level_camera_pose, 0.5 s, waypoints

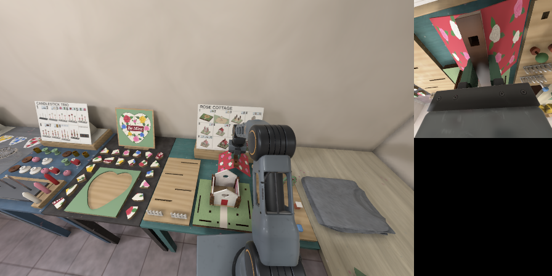R 171 626 552, 1 100 0, 99 -1 -12, 24. Base. Camera 766, 0 66 75, 100 0 0
R543656388501600500599499488024 B500500500

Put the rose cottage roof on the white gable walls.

R539628379501600500599499488016
